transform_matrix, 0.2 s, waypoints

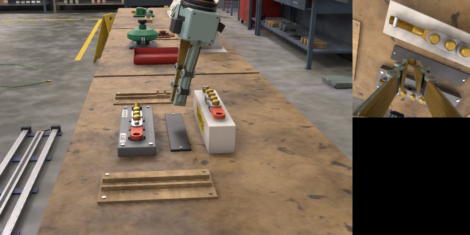R 887 120 941, -21 2 -98, 23 -97 -7, 18. Camera 784 -1058 1303, 8 94 -34, 100 -8 0
matrix: 0.951 0.229 -0.206 0.887 0.238 -0.971 0.024 0.120 -0.195 -0.072 -0.978 0.941; gripper: 0.018

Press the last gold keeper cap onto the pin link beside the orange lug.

matrix: 0.718 0.684 -0.133 0.843 0.695 -0.713 0.089 0.073 -0.034 -0.156 -0.987 0.957; gripper: 0.008
